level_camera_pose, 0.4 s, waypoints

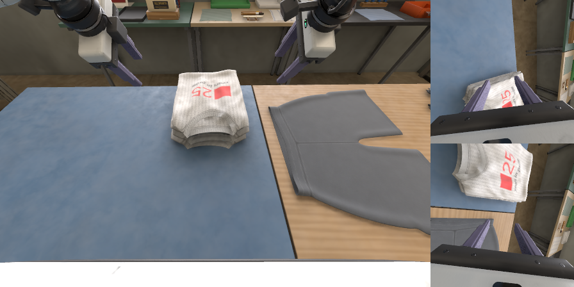R 192 246 470, -8 85 53, -3 -53 85, 70. L -225 246 453, 3 84 54, -3 -54 84, 70. Base. Head 0 53. Camera 484, 0 80 61, 100 0 0
R548562368492585553497447585070 L444562363503584554497446584070 B500500500 E500500

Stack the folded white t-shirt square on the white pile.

R556561355493589545497454589070 L437561350503589546497455589070
